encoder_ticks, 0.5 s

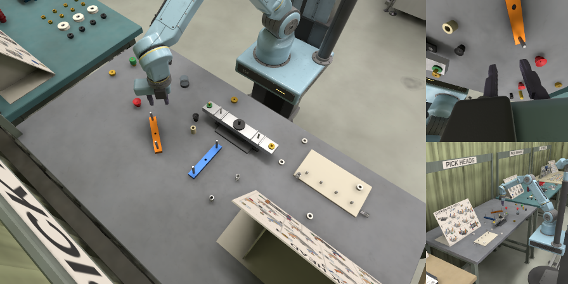R joints 17 38 15 84 -30 71 -64, 624 -79 107, -1 0 -100, 70 -72 0, 36. Torso joints 481. Base. Camera 950 380 775, -40 -31 -86, -63 77 1
2242,2476,2215,3006,1706,2852,1325,36,481,0,0,2048

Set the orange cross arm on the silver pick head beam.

2207,2613,2229,2872,1668,2850,1243,36,481,0,0,2048
